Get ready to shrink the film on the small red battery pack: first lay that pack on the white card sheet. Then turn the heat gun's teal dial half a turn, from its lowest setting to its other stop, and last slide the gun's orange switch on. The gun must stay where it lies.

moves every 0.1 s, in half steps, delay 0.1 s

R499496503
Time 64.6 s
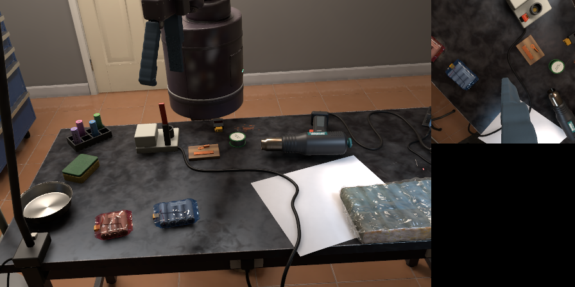C534 R469607488500600500539500592116e464499539

R499500503
R501512502e499516498
R501528502e499532498
R499540503e499542498
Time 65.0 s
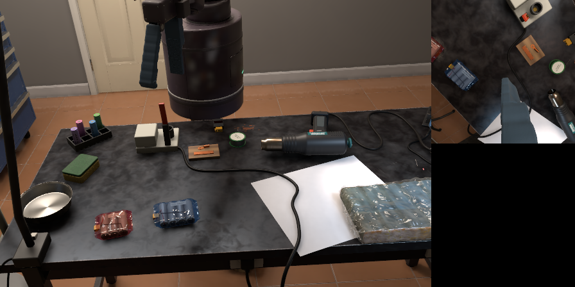C534 R469610488500600500539500592116e464500539

R499544503e499544498
R499544503e499544498
R499538503e499540498
R499530503e500536500
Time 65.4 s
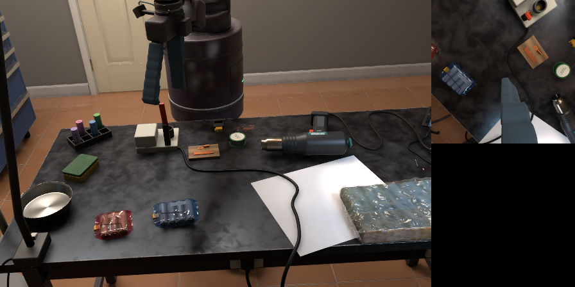C534 R469620488500600500539500592116e464509538

R501530502e500538500
R501536502e499542498
R499536503e499540498
R499534503e500538500
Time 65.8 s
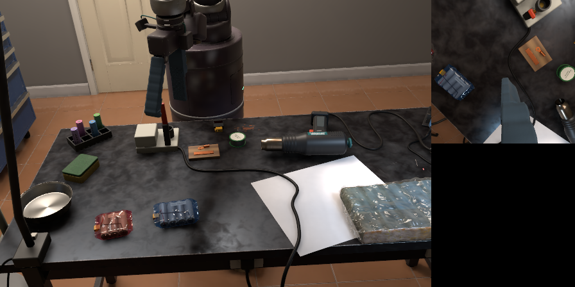C534 R469628488500600500539500592116e464518538

R499534503e502538499
R499534503e500540500
R501524502e501536502
R501510502
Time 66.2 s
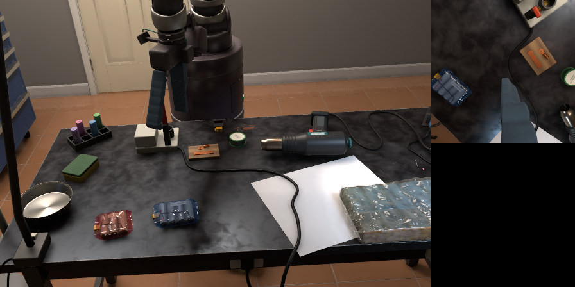C534 R469636488500600500539500592116e464526539

hold
hold
hold
hold
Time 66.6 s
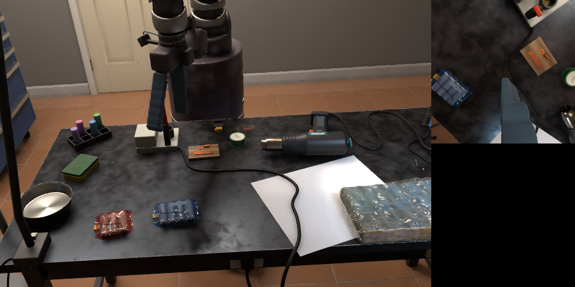C534 R469637488500600500539500592116e464528539

R493502490499512503480
R484508476498526505500
R476516463494544507500
R469522448492560511500
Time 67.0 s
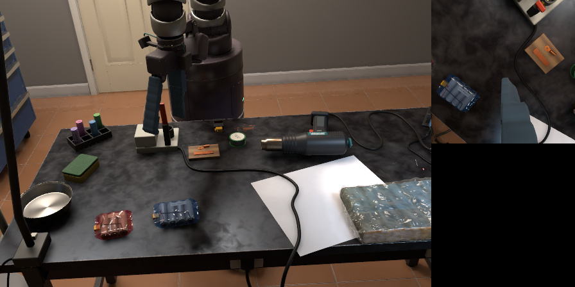C534 R466639484498600499551502586097e465530536

R458530434491576513500
R452536421485588516500
R448538418481592516500
R449536416476594514500
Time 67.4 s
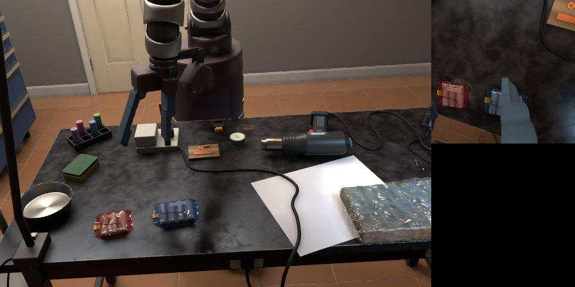C534 R457646468487599496590513542096e470537524

R444538416471594514500
R446536415468592513500
R449536416466592512500
R445538413463592511500
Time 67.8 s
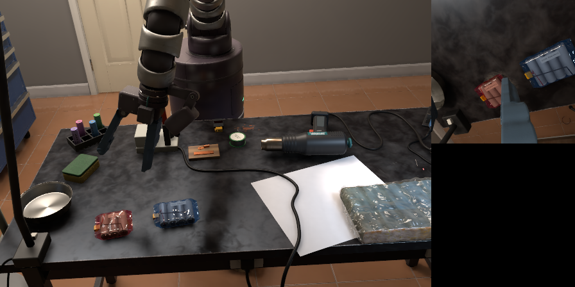C534 R446655449474596492593522470096e473551510

R448536414459586513500
R449534416457584512500
R457528428460572510500e504588458
R462522443466558507500e504582467
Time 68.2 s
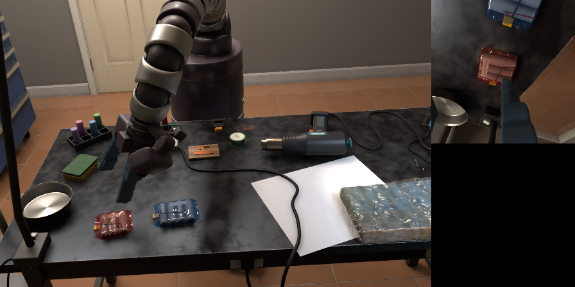C534 R436663431461592488552511415096e476571497

R472516460473538504500e511568477
R483508477482524504500e511550486
R489502490490512502500e503528492
R496498497e501510497
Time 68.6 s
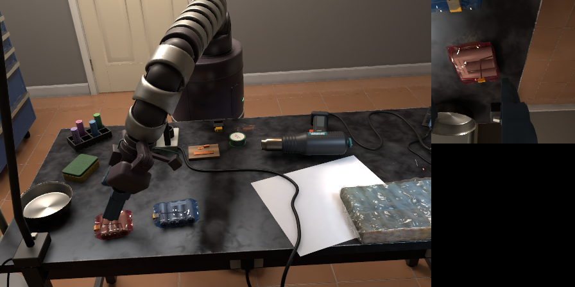C534 R431666423456589486527498404096e477586491

R498496501499500503500e500506500
R499496503e499506498
Re498506501
hold
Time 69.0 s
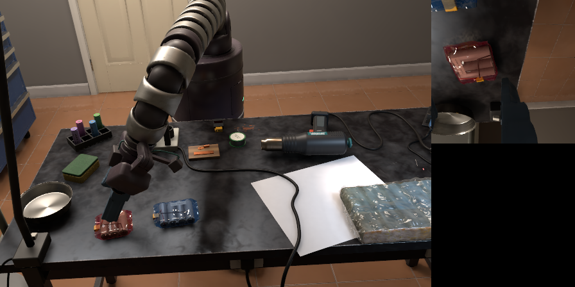C534 R431667422455588485526497404096e477587491

R499500503
R495514503
R489530501499498498500
R486544502
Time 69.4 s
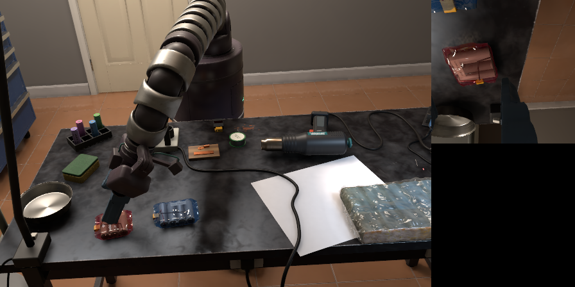C534 R430669422455588485526497404096e477588490

R486548502498498501500
R489542501
R491532504
R492524511
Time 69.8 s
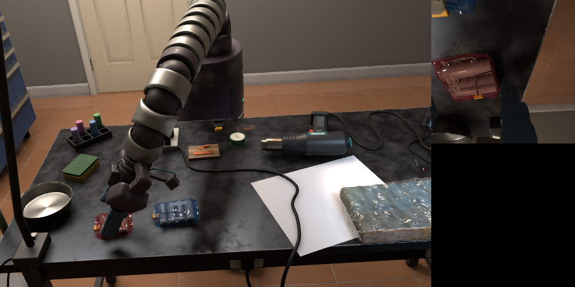C534 R427680422455588484528497404096e475594490

R493516514
R498506510
hold
hold
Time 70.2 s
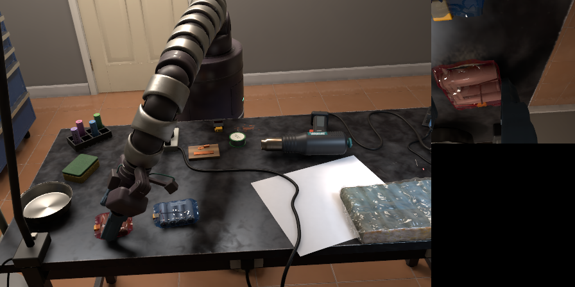C534 R426683424455588484528497404096e474595491

R499496503500500500471
hold
hold
hold
hold
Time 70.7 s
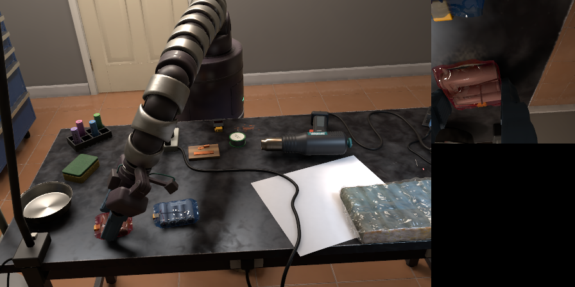C534 R426683424455588484528497404074e475595491

hold
R500494500
R501482502
R504468503
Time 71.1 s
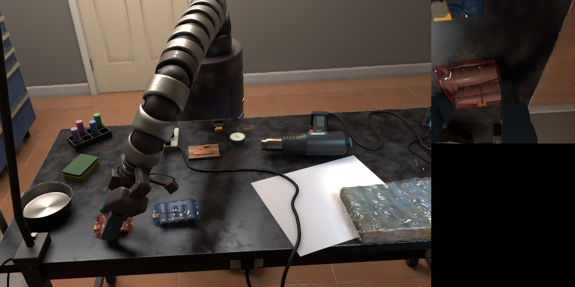C534 R426683424455588484528497404074e475595491

R512454507
R518452509
R518458509502500499500
R512470506
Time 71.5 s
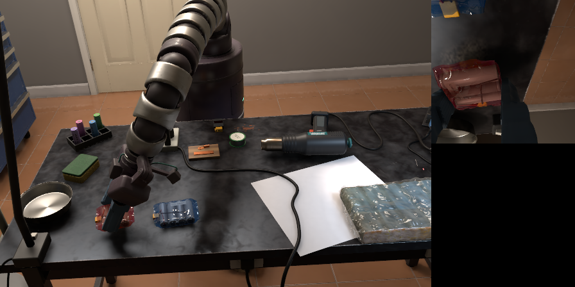C534 R429676424455588484528496404074e476587492

R504482505
hold
hold
R501496502
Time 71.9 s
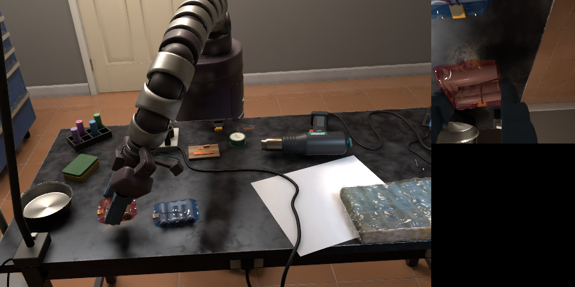C534 R430672425456588484528497404074e477584493

hold
hold
R499494503
R500492504
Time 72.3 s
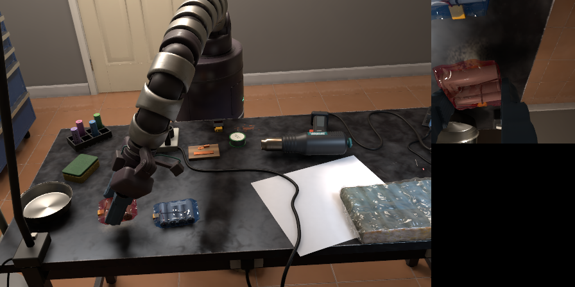C534 R431672425456588484528497404074e477584493

R500492504
hold
hold
R517496508
R543494515
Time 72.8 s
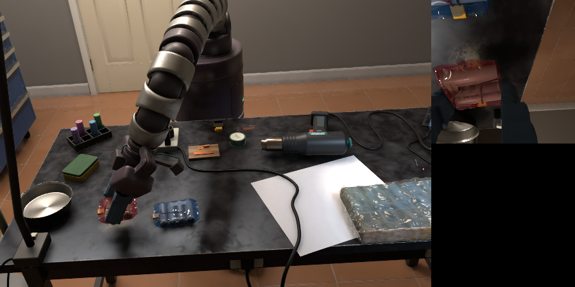C534 R431672425456588484528497404074e477583493

R571492524
R590492530
R604492533
R612494535
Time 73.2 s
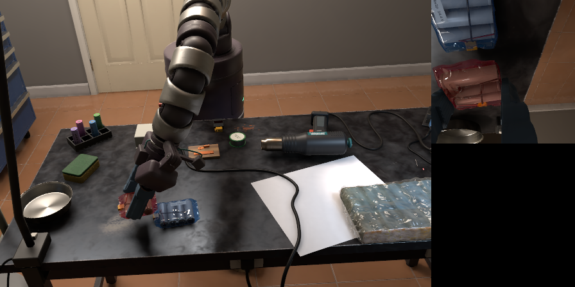C534 R445671430456588483528496404074e486576496

R616494538
R613492537
R613496537
R614494535
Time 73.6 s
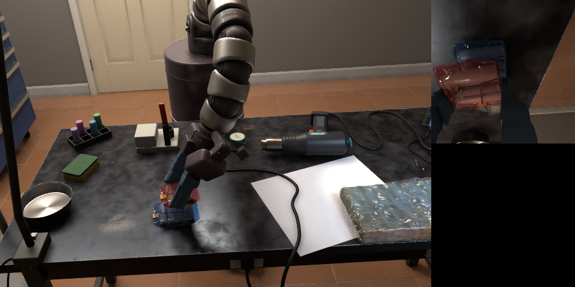C534 R470671437455588483528496404074e503571501

R616494535
R618494535502500499500
R618494535
R616494535
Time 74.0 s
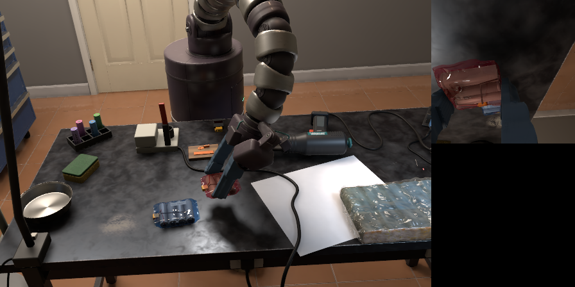C534 R496671445456588483528496404074e521569506

R616494535
R617494533
R616494534
R619496536
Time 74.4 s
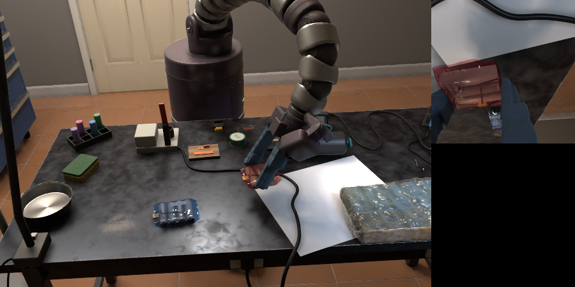C534 R522670452456588484528496404074e538570512

R617496533500500500500
R614498535
R600508530
R583526525
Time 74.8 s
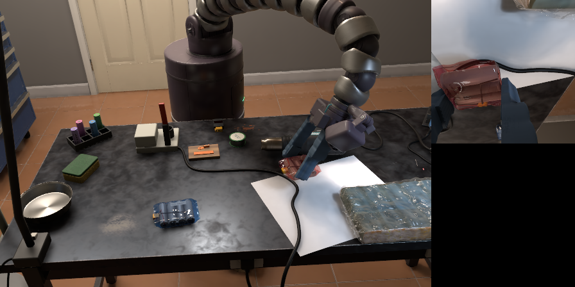C534 R548670460456588484528497404074e555576518

R550540516500500500500
R524546509
R505538506
R502522504
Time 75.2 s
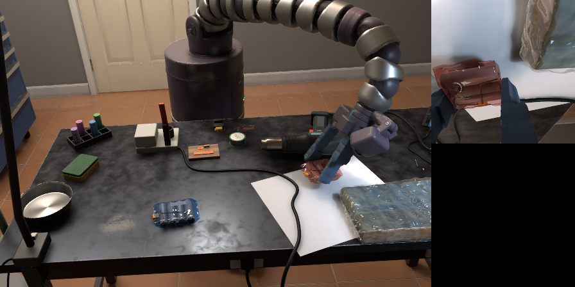C534 R561679464455588484528497404074e564588520

R499508503
hold
hold
hold
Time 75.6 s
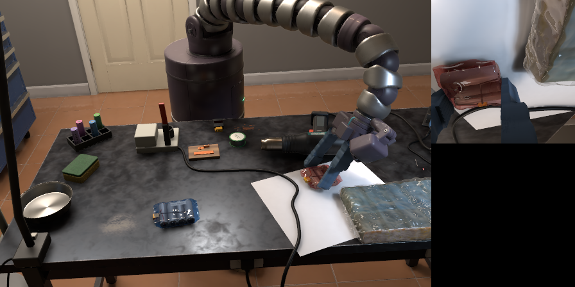C534 R561683464456588484528497404074e564590520

R500498500
R498502501500500500516
hold
hold
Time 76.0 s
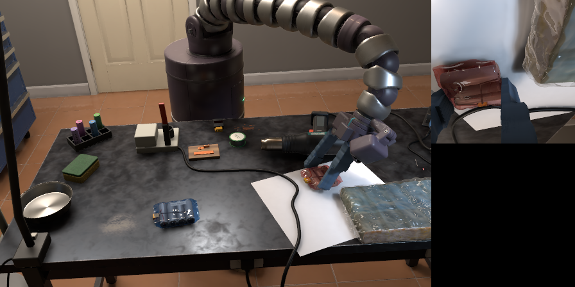C534 R561683464456588484528497404075e564591520

hold
R501494502
R501480497
R502464495
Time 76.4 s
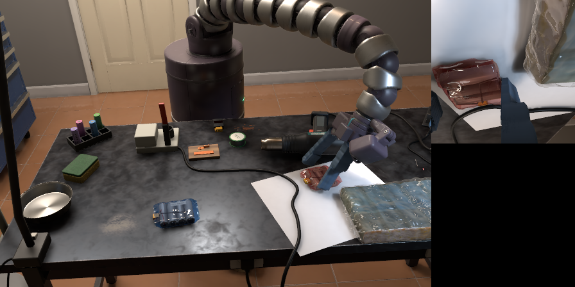C534 R561683464456588484528497404090e564591520

R504440500501502497500
R512424512504504494500
R538438542510512484500
R565466571518522472468e489470492
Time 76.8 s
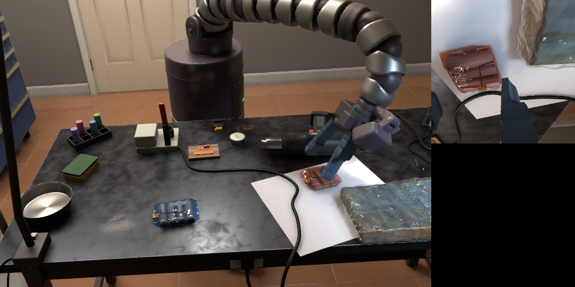C534 R562672464458589486527497404090e563584520

R576486586524526466500
R575494588528526467500
R579494591529528468500
R577494587530528470500
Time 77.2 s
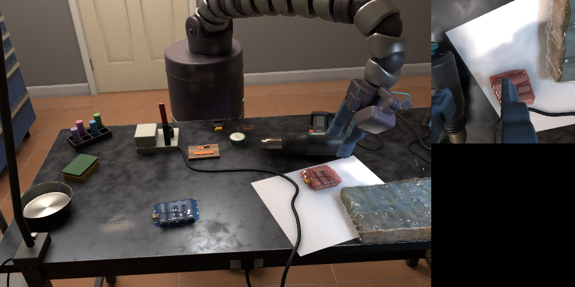C534 R577668481478597506510509401062e560576520

R566504573526522475500
R550518554519516480500
R529530533512510488500
R510532515506504495500
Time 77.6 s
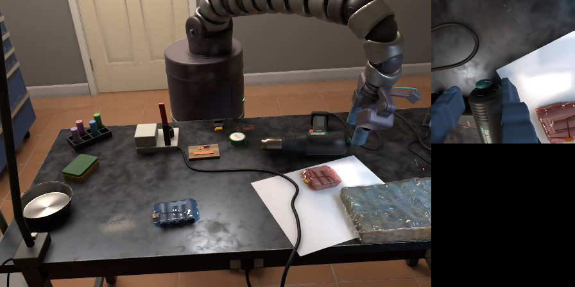C534 R591670496498597526497526404058e558576519

R502520508
hold
hold
hold
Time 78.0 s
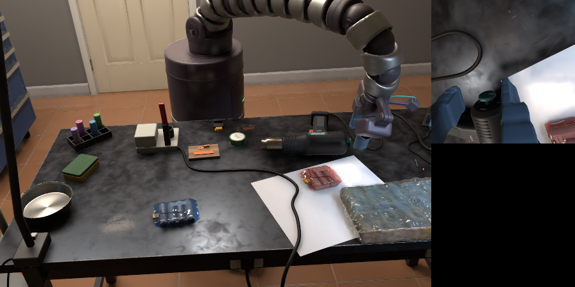C534 R593675498501596529496529404058e558579518

R498498501
hold
R498498501
R496498502
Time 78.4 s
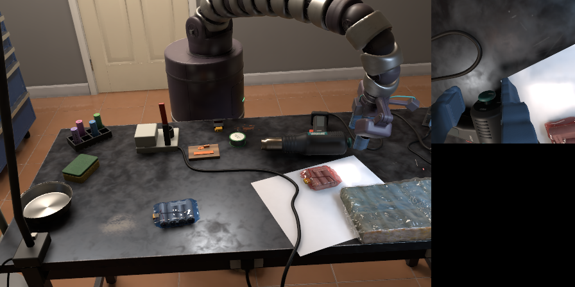C534 R593675498501596529496529404058e558579518

hold
hold
hold
R499508512506500499484
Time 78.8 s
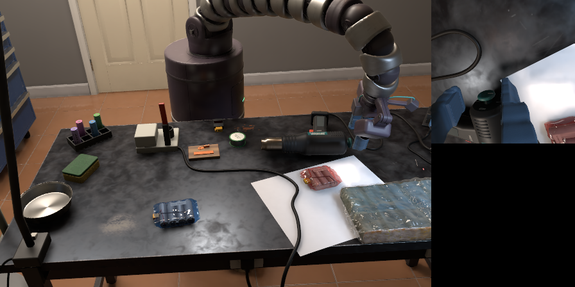C534 R593675498501596529496529404058e557579518

R497518521513502498500
R495524527515502499500
R495522527513500498500
R495514522510500498500
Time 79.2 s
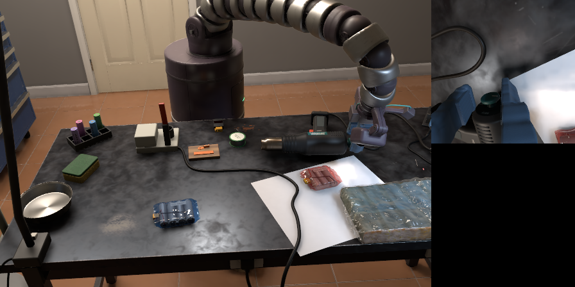C534 R592680502501593538495538407042e557585515

R495508518508500498500
R496502511504500500500
hold
hold
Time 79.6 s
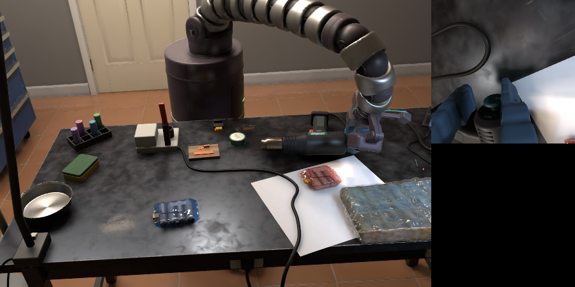C534 R591682505502591542496542409042e556588514

R499496503500500500484
hold
hold
hold
hold
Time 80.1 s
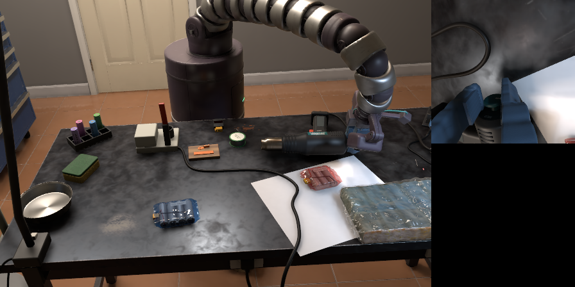C534 R591682505502591542496542409029e556588514

R500496500491500500500
R500496500482500500500
R500494500477498502500
R497494499475498503500
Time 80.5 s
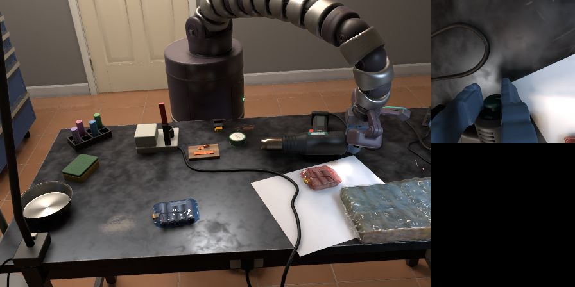C534 R591682505503594535496535407029e556581517

R497494499474500501500
R496494497475500503500
R496494497475500503500
R496492497475498503500
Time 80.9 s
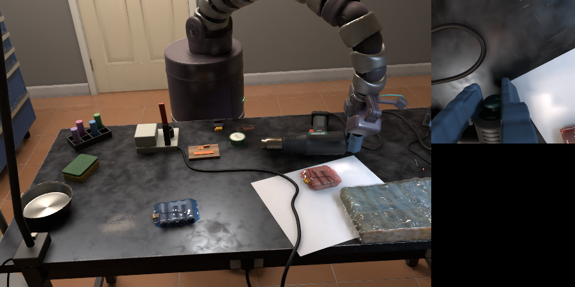C534 R591682504502599516496516401029e557569527

R497492499475498503500
R499492498475498503500
R499492498474500501500
R497492499476500500500
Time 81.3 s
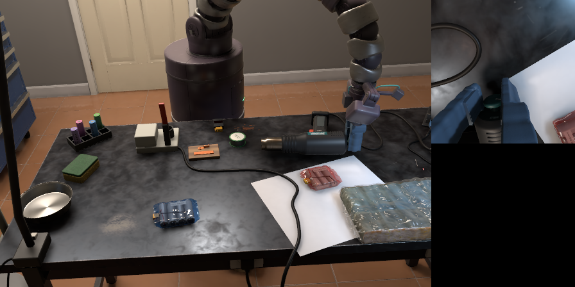C534 R591681503501600496497496400029e560562537

R497492499475500503500
R496492497475500503500
R497490499475498503500
R497490499475498503500
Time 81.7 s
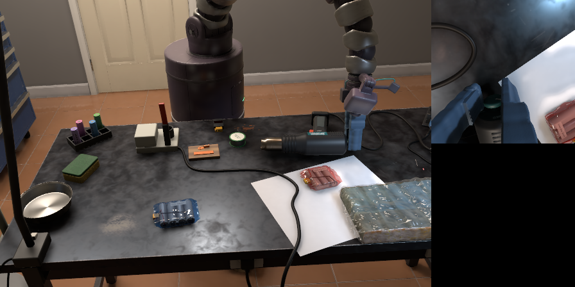C534 R591680503500597476497476403029e564559550

R499490498475500503500
R499490498475500503500
R497490499475500503500e525536586
R499490498474500501500
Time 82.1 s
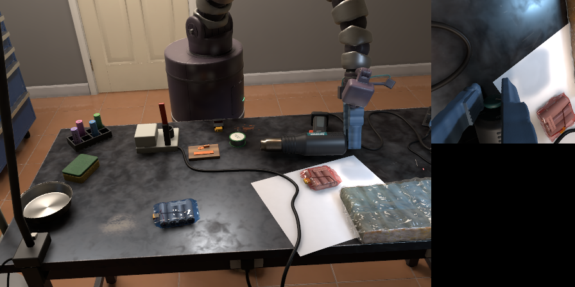C534 R591679502500591458497458409029e569562566

R497492499475500503500
R498492501479500503500
hold
R498494501498500501500
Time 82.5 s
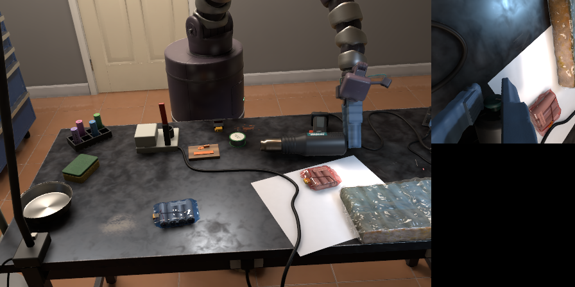C534 R592678502499581442498442419029e572571583

hold
hold
R498496501500498500511
hold
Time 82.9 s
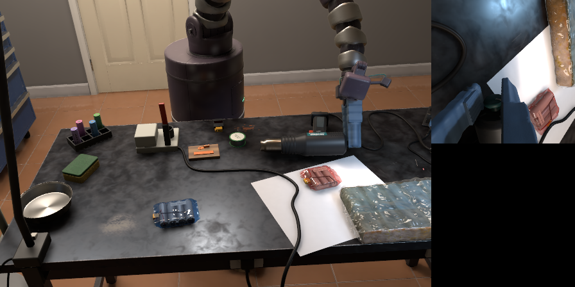C534 R591678502499581441498441419029e572572583

hold
hold
hold
R499496498511500499500
R500496496524500500500
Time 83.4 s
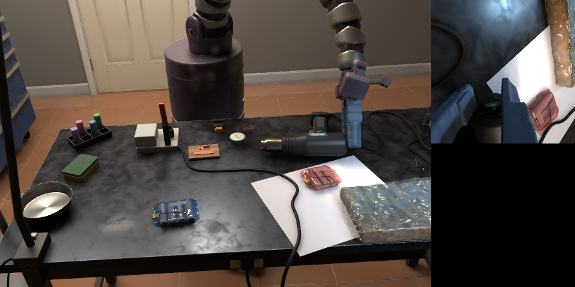C534 R591678502499581441498441419040e572571583

R498500496533500500500e480458407
R498506501537502498500
R500504500539502497500
R495506503540502496500
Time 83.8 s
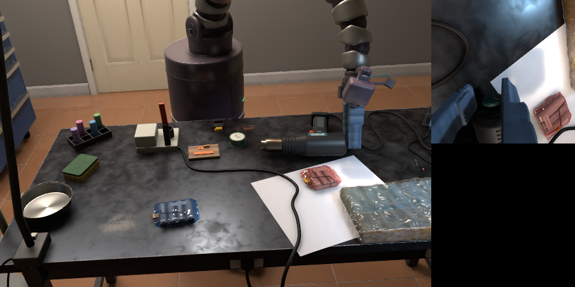C534 R592678502499592460498460408040e568563565

R498504505540500496500
R498504505539500497500
R500506504539502497500
R498506505539502497500
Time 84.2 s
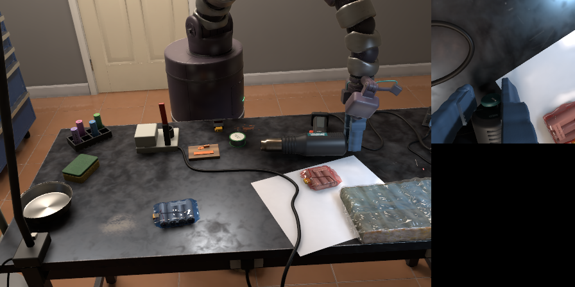C534 R591680502500599489497489401040e561561542

R498504505539502497500
R501504506539502497500
R499504507537502498500
R499502507534502497500
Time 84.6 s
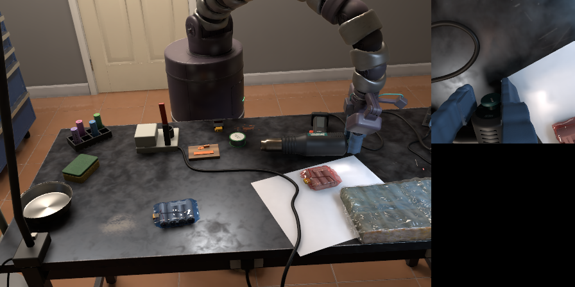C534 R590682502501598518496518402040e556571524

R501500511530500499500
R502500514529500500500
R501498515520500500500
hold
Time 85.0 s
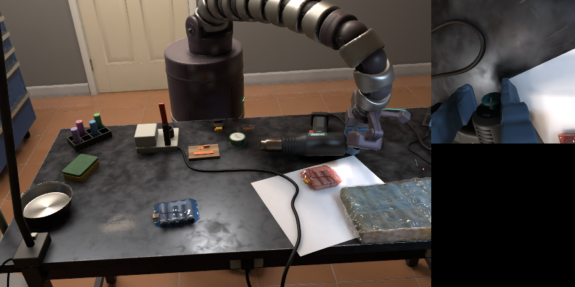C534 R590682503502592540496540409040e554587512

hold
R501498506500500500485
hold
hold
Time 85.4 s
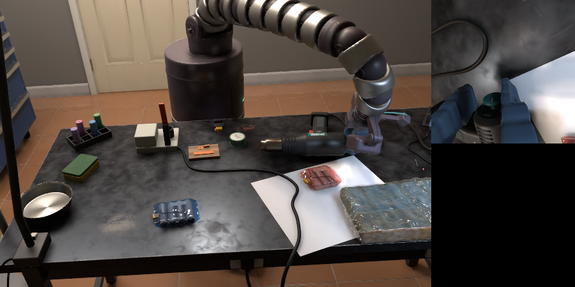C534 R590682504502590543496543410040e553590511

hold
hold
R501496502496500500500
R501496502487500502500
